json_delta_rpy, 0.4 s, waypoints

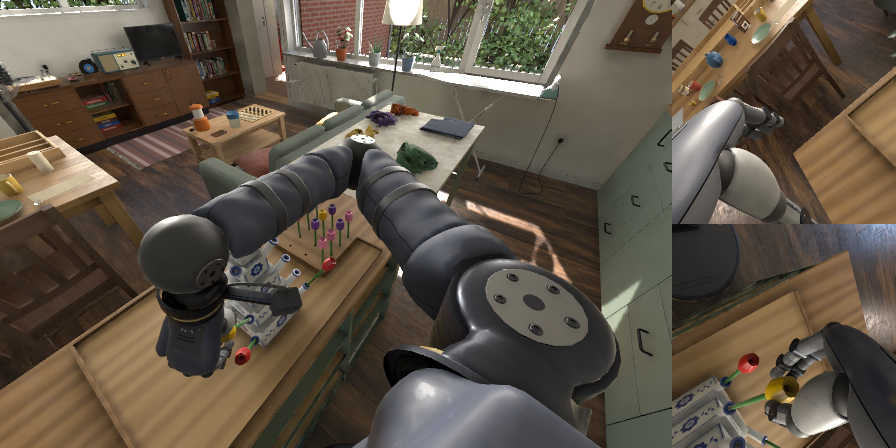R 356 -67 303, 46 -33 -82, -37 77 -52, 20, tips 15 29 125, 24 63 126, 6 65 126, -10 43 56, -22 42 51. L 534 296 454, 0 0 -100, -100 0 0, 96, tips 15 12 123, 21 -106 124, 4 -106 125, -13 -107 122, -28 -104 102. Base. Head -46 43. Camera 108 -59 705, 51 -53 -68, -72 -70 0

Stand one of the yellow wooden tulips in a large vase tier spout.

{"right": {"position": {"x": 11.7, "y": -10.7, "z": -22.6}, "rotation": {"roll": 0.6, "pitch": -0.3, "yaw": 0.7}, "grip": 0.05, "thumb": {"thumb_x": 1.0, "thumb_y": 13.3, "thumb_z": -3.3}, "index": {"index_x": -1.2, "index_y": -6.2, "index_z": -1.6}, "middle": {"middle_x": 0.0, "middle_y": -7.3, "middle_z": -2.5}, "ring": {"ring_x": -0.1, "ring_y": 0.2, "ring_z": -0.2}, "little": {"little_x": 0.3, "little_y": 0.0, "little_z": 0.0}}, "left": {"position": {"x": 0.1, "y": -0.5, "z": 0.0}}, "base": {"forward": 0.2, "left": 0.0, "turn_left": 0.0}, "head": {"pan": 0.1, "tilt": 0.0}}
